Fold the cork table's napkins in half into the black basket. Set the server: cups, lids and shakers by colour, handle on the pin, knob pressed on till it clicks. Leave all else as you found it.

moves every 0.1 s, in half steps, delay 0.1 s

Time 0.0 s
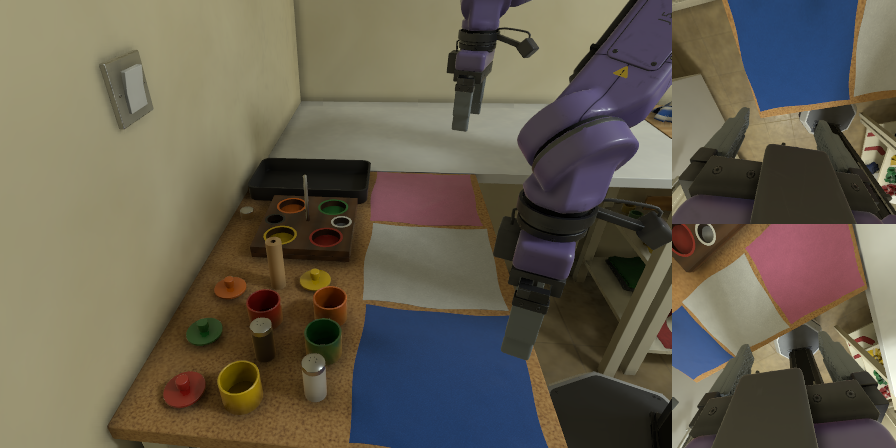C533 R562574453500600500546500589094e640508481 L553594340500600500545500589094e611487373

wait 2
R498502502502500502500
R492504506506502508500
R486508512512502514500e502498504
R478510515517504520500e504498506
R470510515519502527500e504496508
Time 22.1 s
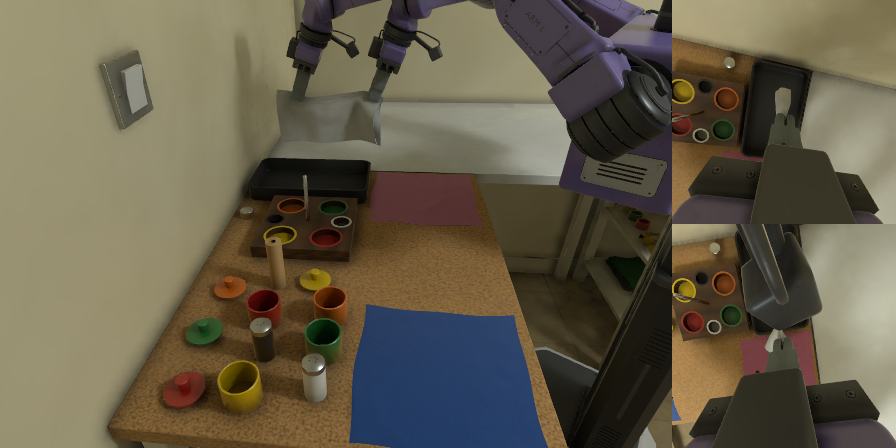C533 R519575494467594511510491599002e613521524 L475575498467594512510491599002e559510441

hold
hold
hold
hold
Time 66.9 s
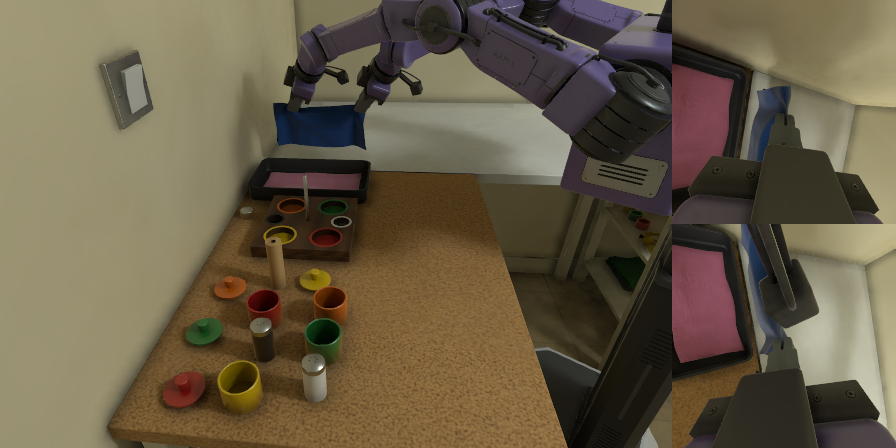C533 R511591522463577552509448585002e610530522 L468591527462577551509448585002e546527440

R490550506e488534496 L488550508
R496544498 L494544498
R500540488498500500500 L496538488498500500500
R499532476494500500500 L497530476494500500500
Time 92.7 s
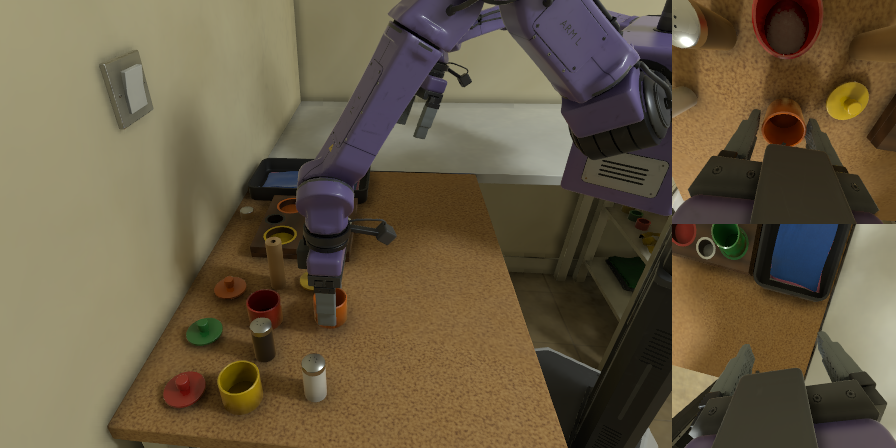C533 R541595497470595490468500595092e628537547 L495627381500600500511500599065e544503387

hold
L500500500500500500497
hold
L500500500500500500497
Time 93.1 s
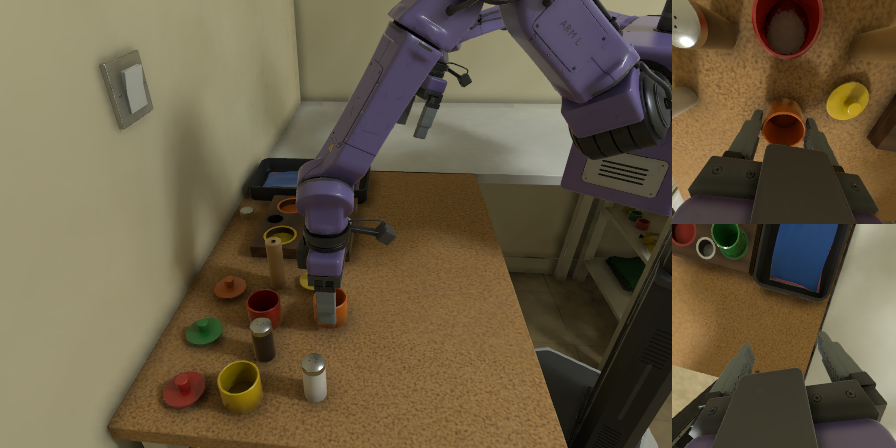C533 R541595497470595490468500595092e628537547 L495627381500600500511500599059e544503387

hold
L500500500500500500497
hold
L500500500500500500497
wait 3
L500492500
L500484500
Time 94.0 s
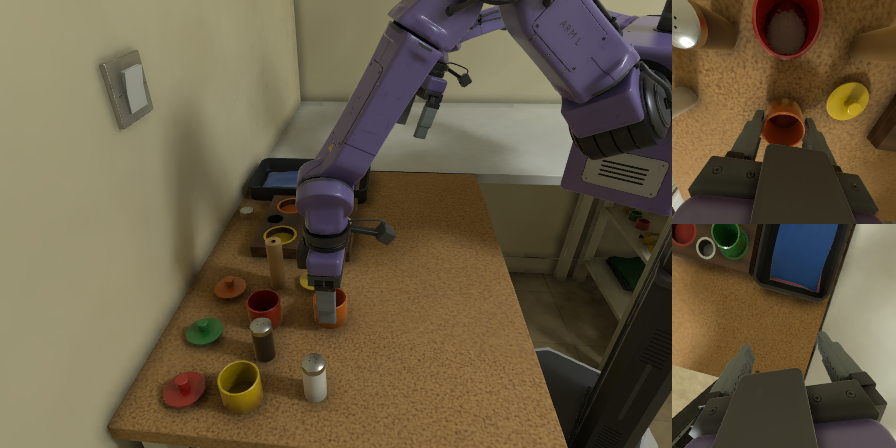C533 R541595497470595490468500595092e628537547 L495627381500600500511500599055e544503387

L500470500
L502456502
L500442508
L499432518
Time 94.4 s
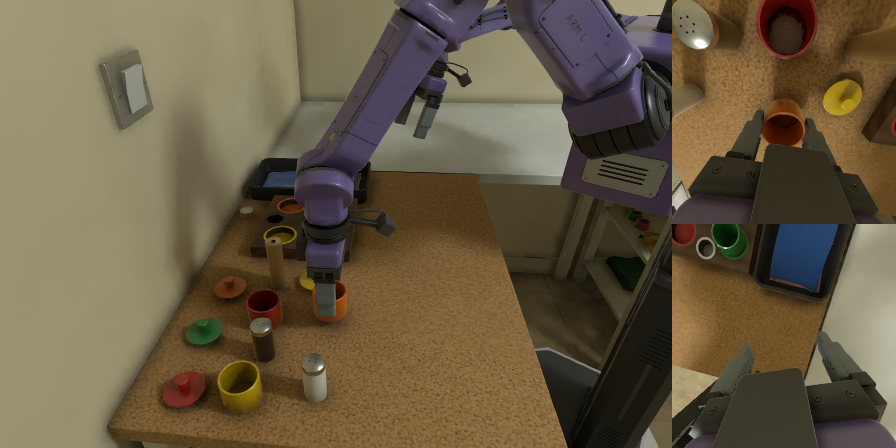C533 R541595497470595490468500595092e628537547 L495622381500600500511500599055e546501387

L495428536
L494428554
L490428572
L488428584
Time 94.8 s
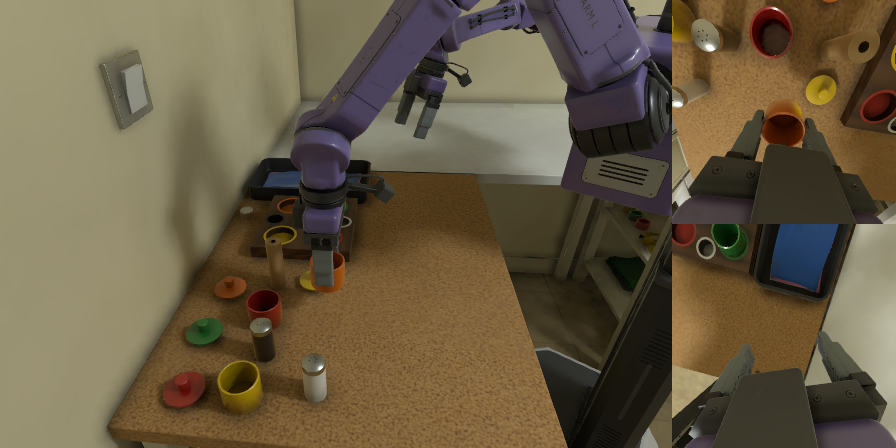C533 R541595497470595490468500595092e628537547 L494609389500600500511500599055e554494392

L487428590
L487428594
L485434596
L483440599
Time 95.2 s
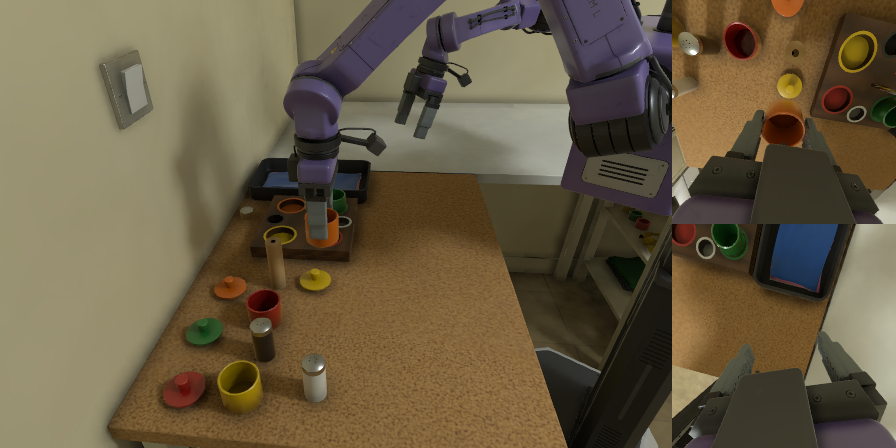C533 R541595497470595490468500595092e628537547 L492597404500600500511500599055e559491400

L479450603
L473458607
L469464609
L467470609
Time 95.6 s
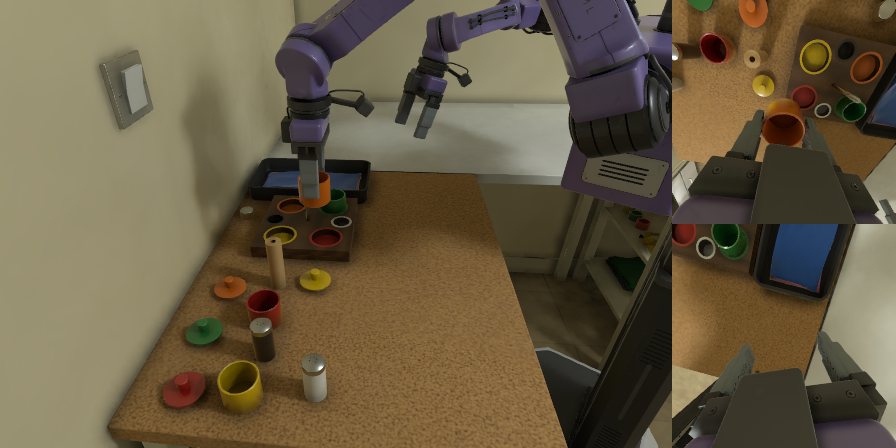C533 R541595497470595490468500595092e628537547 L487589422500600500511500599055e559492408

L465474609
L465480607502502500500
L463488603
L463496599500504500500
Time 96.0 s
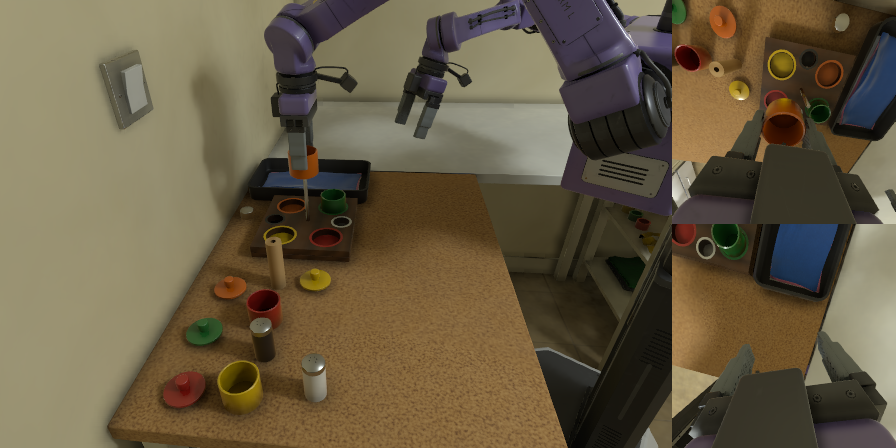C533 R541595497470595490468500595092e628537547 L481585439500600500512500599055e555497416

L461504597500506500500
L461510593
L464520583502506502500
L470530571
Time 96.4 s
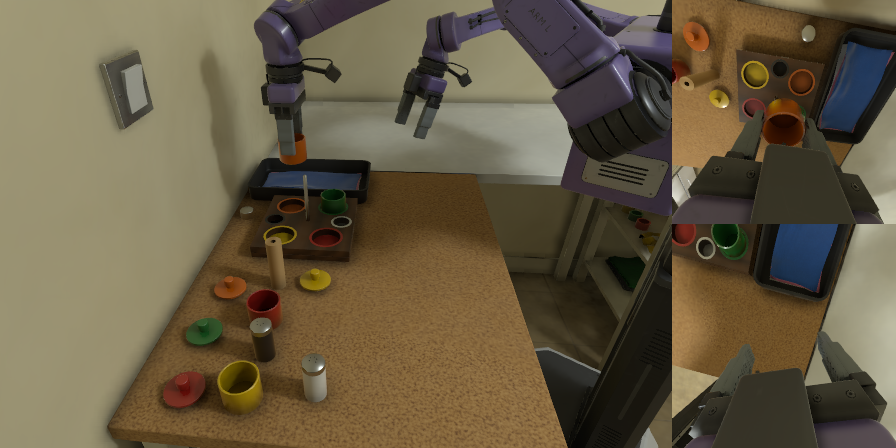C533 R541595497470595490468500595092e628537547 L475586454501600499514501599055e550504422

L479546551
L487562532500502500500
L492574514
L496582506
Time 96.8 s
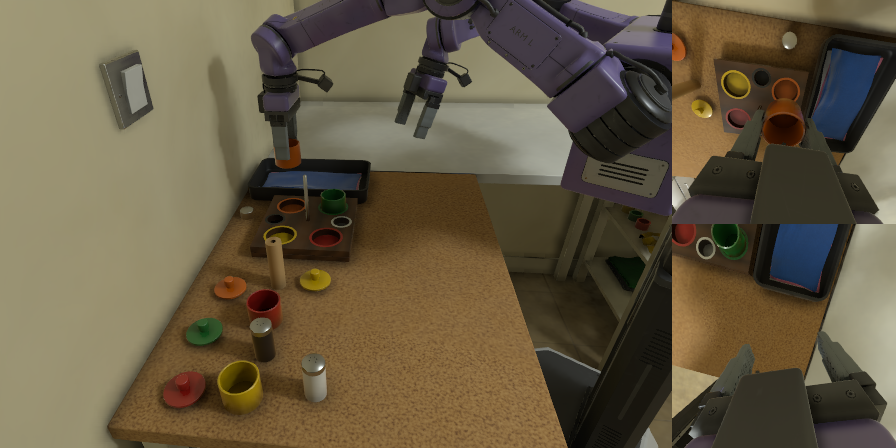C533 R541595497470595490468500595092e628537547 L471596462500600499516501599055e544515428

L500580500
L502576500
L502566498
L500558500
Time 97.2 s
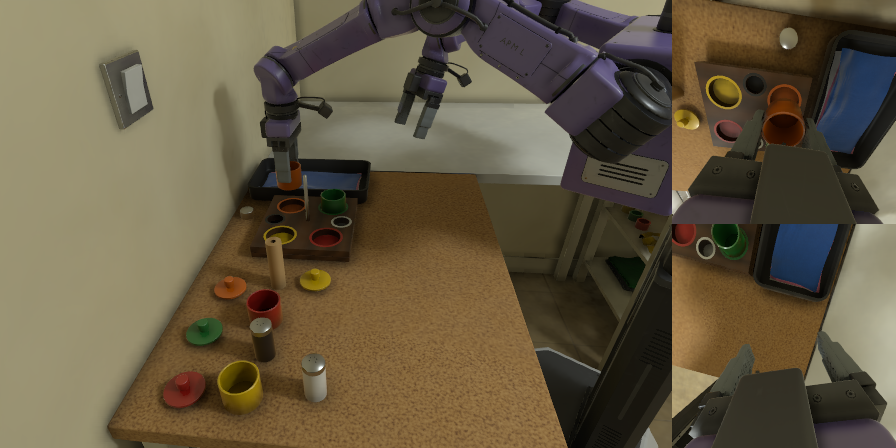C533 R541595497470595490468500595092e628537547 L471609462500600499516501599055e541521430

L500548500
L500538500
L500526500
L500518500
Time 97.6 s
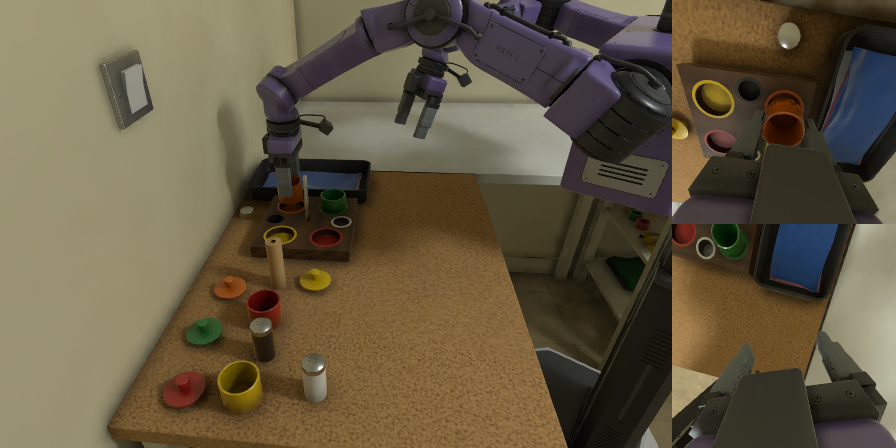C533 R541595497470595490468500595092e628537547 L471616462500600500516500599055e540524431

hold
hold
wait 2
L502502500
L502504500
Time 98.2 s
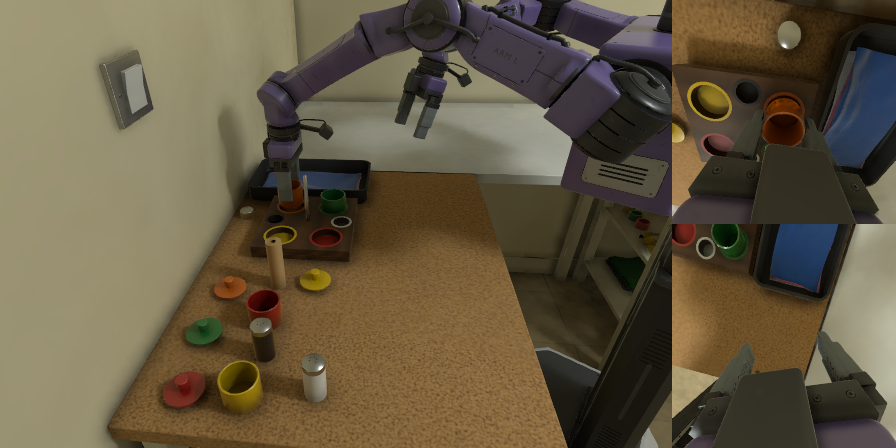C533 R541595497470595490468500595092e628537547 L471618462500600500516500599055e539525431

L502508500
L502510500
L502514500
L500516500
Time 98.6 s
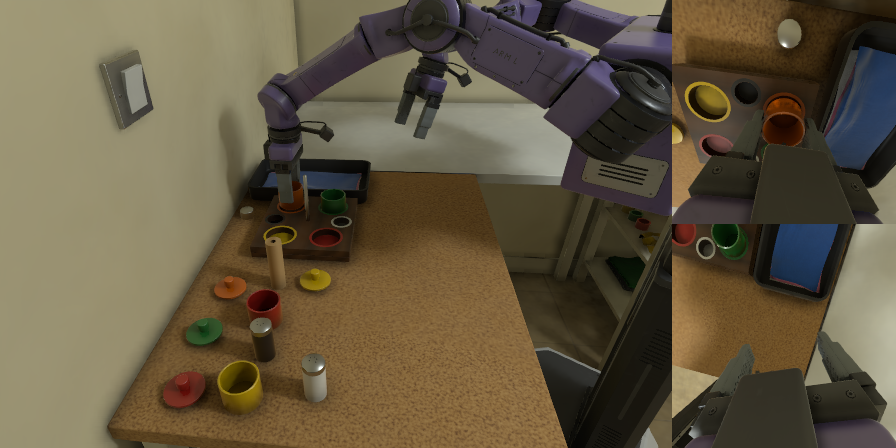C533 R541595497470595490468500595092e628537547 L471619462500600500516500599055e539526431

L500518500
L500518500
L500516500
L500512500
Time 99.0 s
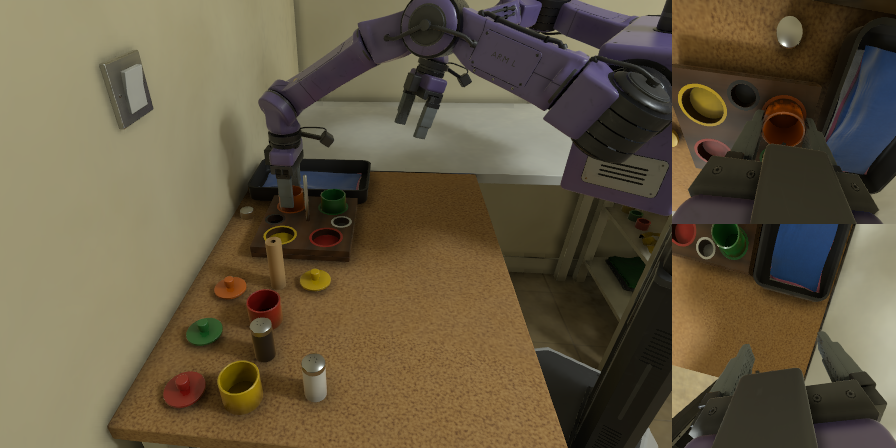C533 R541595497470595490468500595092e628537547 L472622462500600500516500599055e539528431

hold
hold
hold
L500502500500500500516
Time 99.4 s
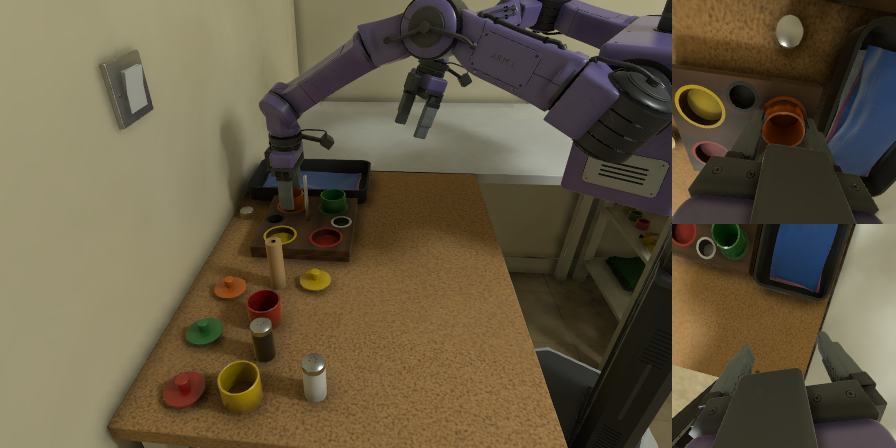C533 R541595497470595490468500595092e628537547 L471623462500600500516500599055e538528431

L500500500
L500498500
L502494498
L502490498
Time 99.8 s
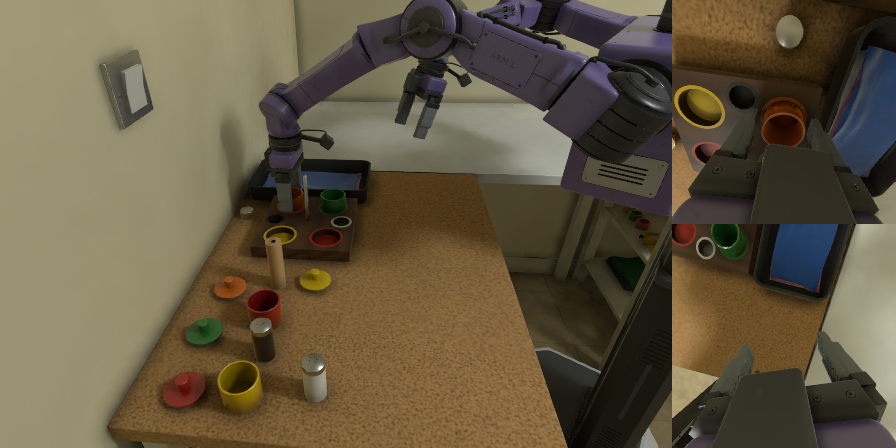C533 R541595497470595490468500595092e628537547 L471623462500600500516500599071e539528431

L500484500
L500472500e508486504
L500458500
L500444500
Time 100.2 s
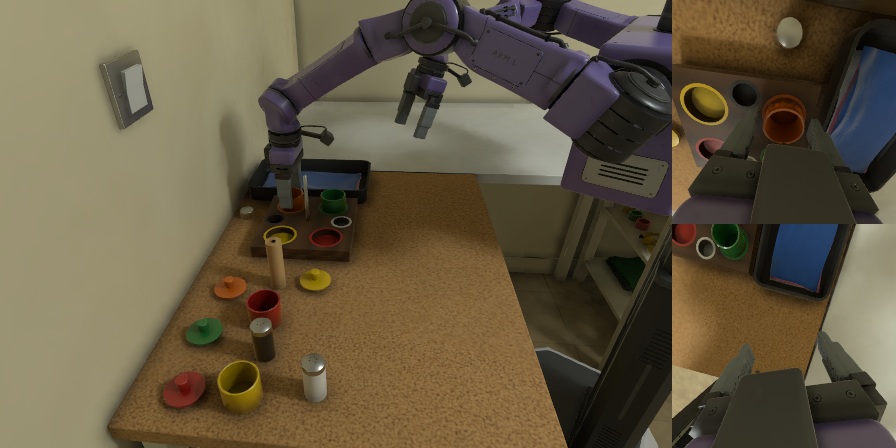C533 R541595497470595490468500595092e628537547 L471619462500600500516500599071e540526431

L500434498
L496424494500502500500
L494420490
L489418482500504500500
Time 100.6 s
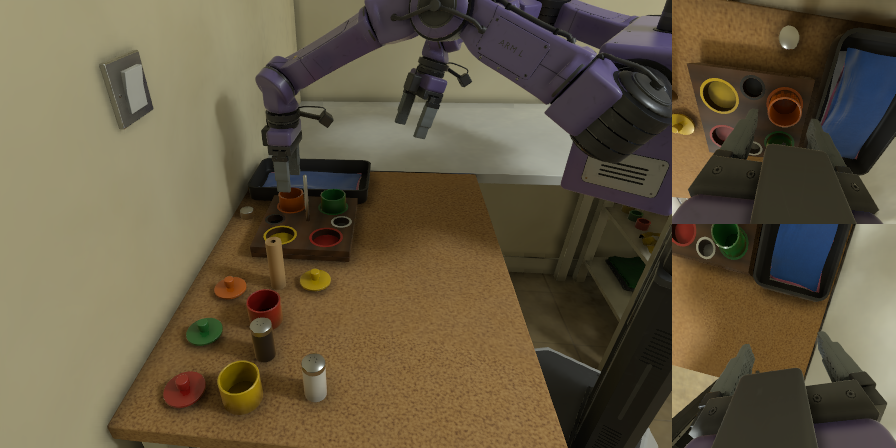C533 R541595497470595490468500595092e628537547 L471607461500600500517500599071e542520430

L487418474500506500500
L489426460500510500500
L490440444500512500500
L492460424500516500500
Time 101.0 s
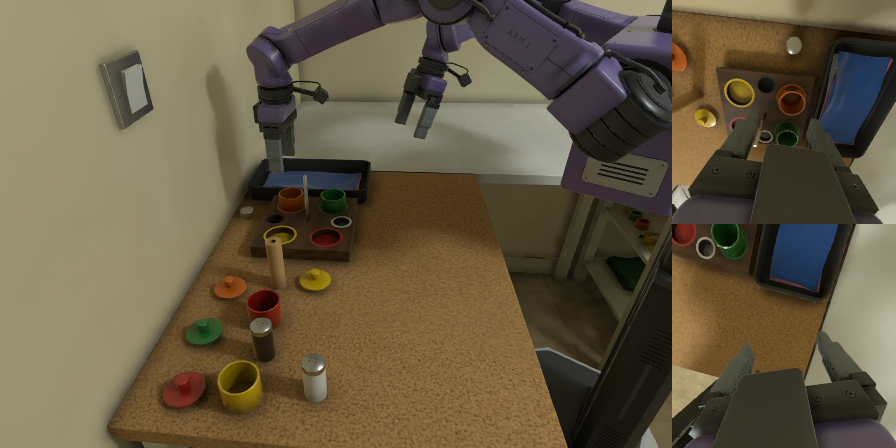C533 R541595497470595490468500595092e628537547 L469594456499600500521500598071e543513425

L495478408500520500500
L497490396500522498500
L499498388500524498500
L499500386500524500500
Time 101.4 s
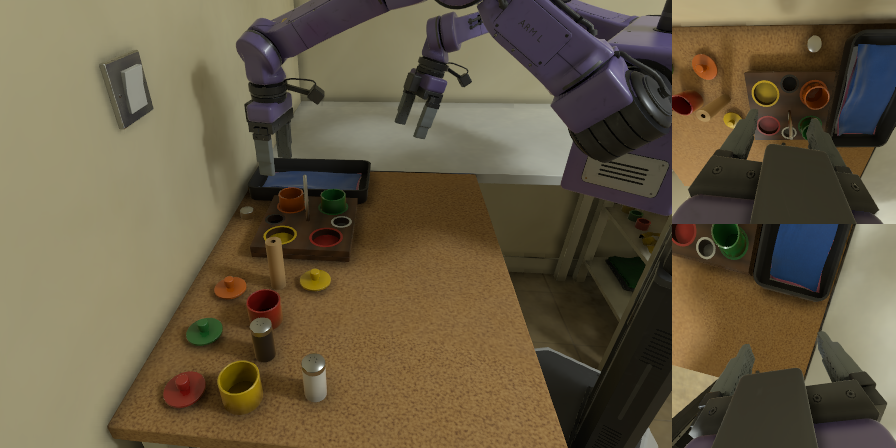C533 R541595497470595490468500595092e628537547 L468592439500600500533500594071e543507415

L499502388500524500500
L499506388498524500500
L499510388498524500500
L499516388498524500500
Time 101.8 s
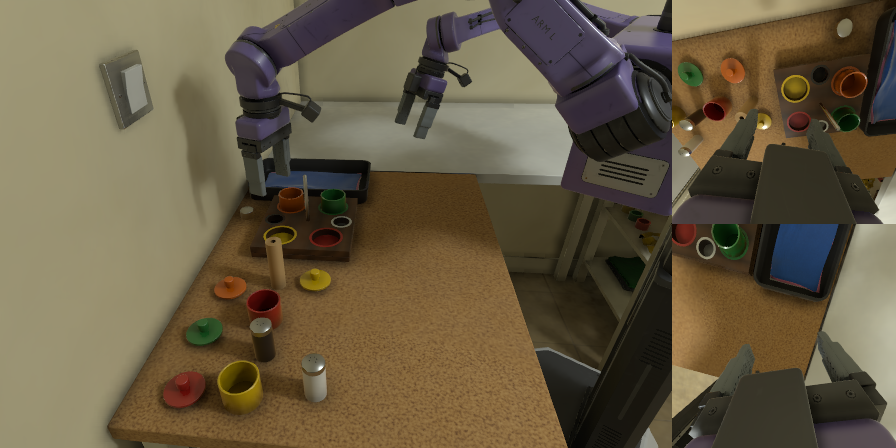C533 R541595497470595490468500595092e628537547 L468593420500600500546500589071e544504404

L499520388500524500500
L499522388500526500500
L499522388500526500500
L499522390498526500500
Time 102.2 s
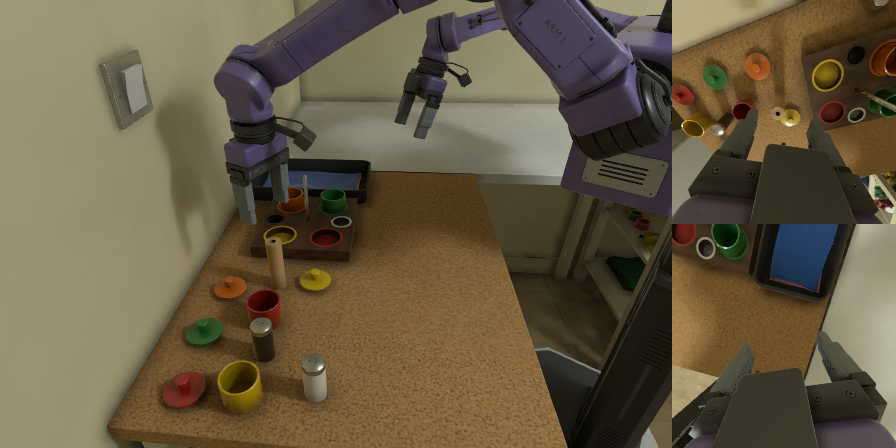C533 R541595497470595490468500595092e628537547 L468596402500600501559500581071e543503393

L499522392498524500500
L499526402498522500500
L500534416500518500500
L500544438500514500500
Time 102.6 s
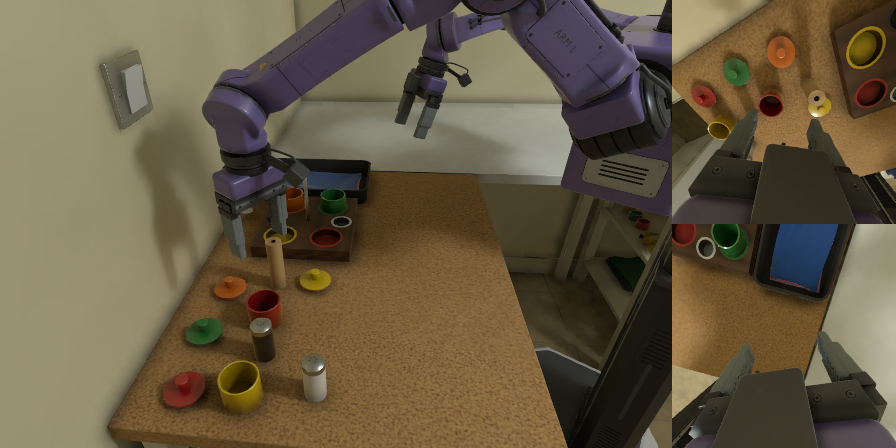C533 R541595497470595490468500595092e628537547 L468600385500600500569500572071e542506383

L499552458500510500500
L499560478
L500564490
L500562498
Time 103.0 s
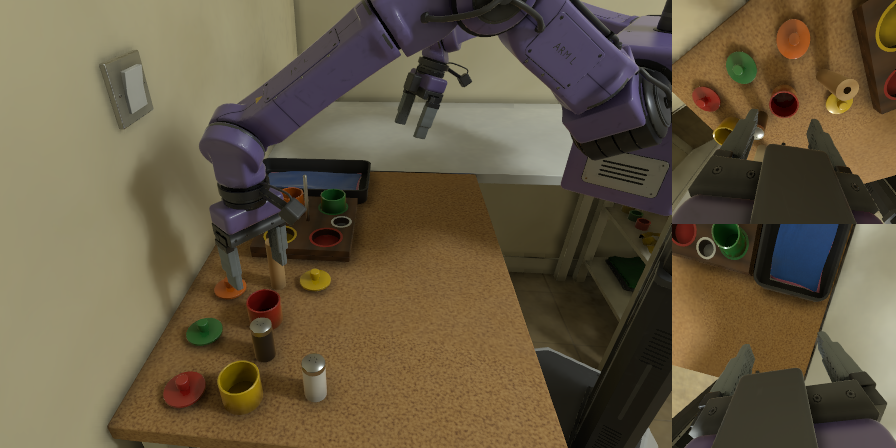C533 R541595497470595490468500595092e628537547 L468610379500600500572499569071e539510379

L500556500
L500542500
L502530500
L500516500
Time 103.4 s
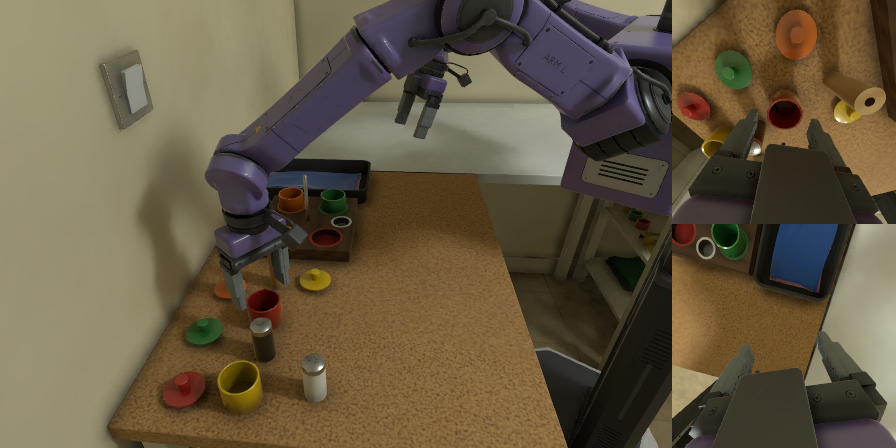C533 R541595497470595490468500595092e628537547 L468618379500600500572500569071e536514380

hold
hold
hold
L502504500
L502508500
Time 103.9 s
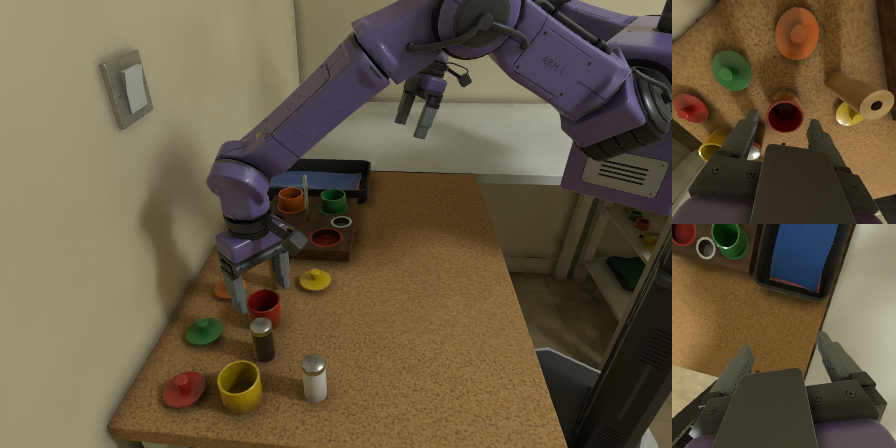C533 R541595497470595490468500595092e628537547 L468619379500600500572500569071e536515380

L502518500
L502526500
L502532500
L502532500
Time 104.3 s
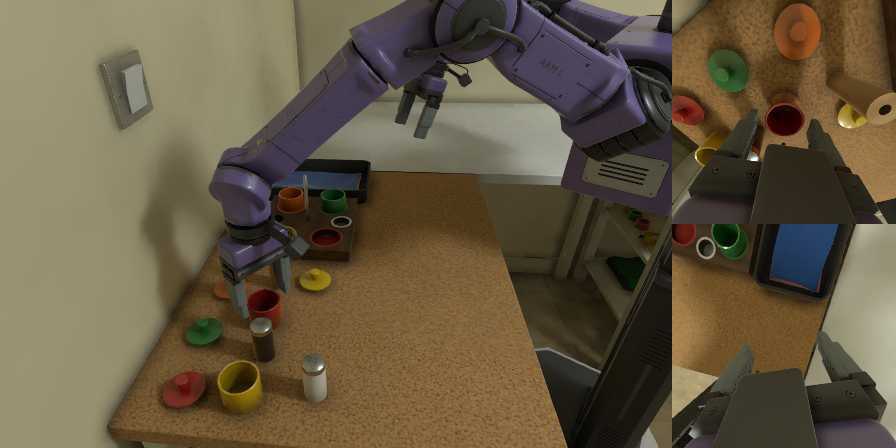C533 R541595497470595490468500595092e628537547 L468623379500600500572500569071e535517380

L500526500
L502520500
hold
hold
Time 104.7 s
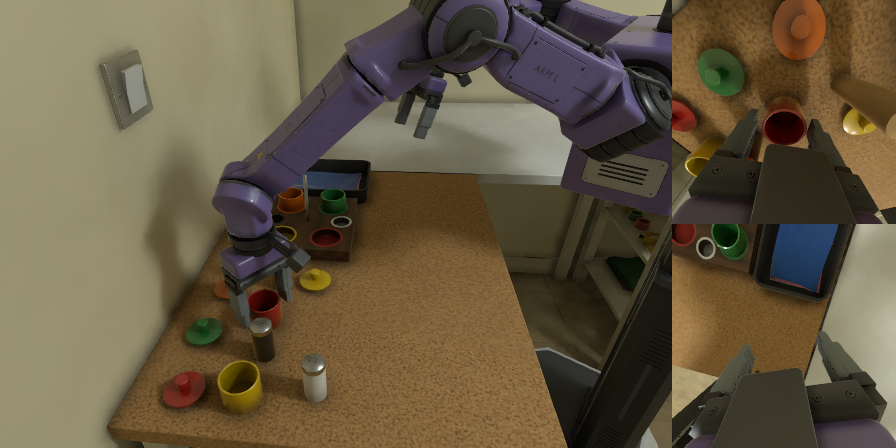C533 R541595497470595490468500595092e628537547 L469627379500600500572500569071e534519380

hold
L500500500500500500497
hold
L500500500500500500497
L500500500500500500497
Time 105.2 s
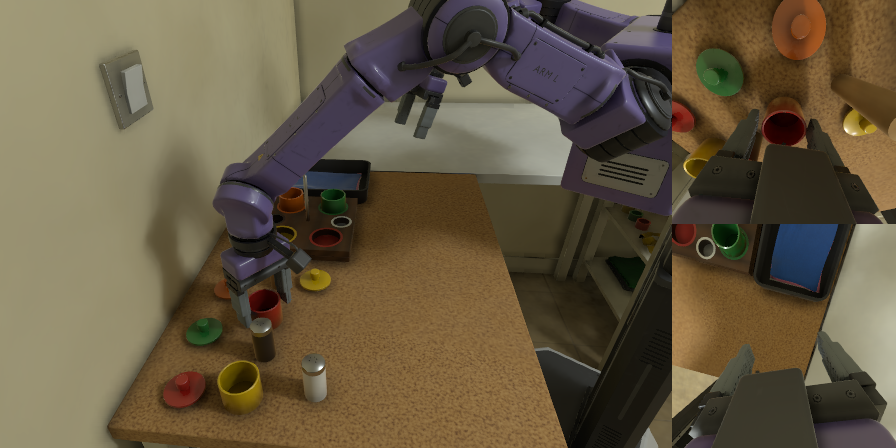C533 R541595497470595490468500595092e628537547 L469627379500600500572500569067e534519380

L500500500500500500497
L500500500500500500497
L500498500500500500497
L500498500500500500497
